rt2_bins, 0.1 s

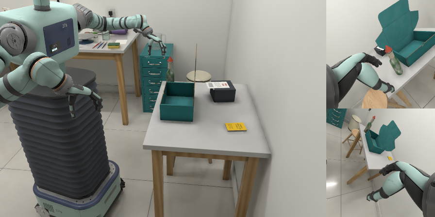R 423 -314 980, 0 0 -100, 59 81 0, 68, tips 13 1 105, 18 80 106, 3 83 105. L 381 418 938, 10 -29 -95, -99 -10 -7, 67, tips 13 -1 105, 18 -80 106, 4 -83 105. Base. Camera 923 -905 1420, -31 80 -51, 94 35 -1

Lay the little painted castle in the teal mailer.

0 128 128 128 128 128 128 35 128 121 127 128 132 127 128 129 128 130 128 124 115 124 132 34 128 134 127 128 124 127 128 127 128 128 128 128
